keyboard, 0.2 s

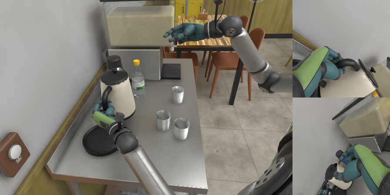R 75 262 756, -92 28 -27, -28 3 96, 26, tips 15 18 125, 15 75 125, 6 44 74, -10 40 66, -21 39 60. L -187 467 635, 3 -9 100, 100 4 -3, 0, tips 16 -42 122, 24 -51 123, 6 -44 123, -10 -44 55, -22 -42 51. Camera 1515, -3 58 81, 100 5 0

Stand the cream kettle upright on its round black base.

R> a44 f3 s14 i2 q6 l4 x5 thumb 0 2 0 index 0 -3 0 middle 1 0 0 ring -1 0 0 little 0 -1 0 L> a16 s23 q4 index 1 -3 2
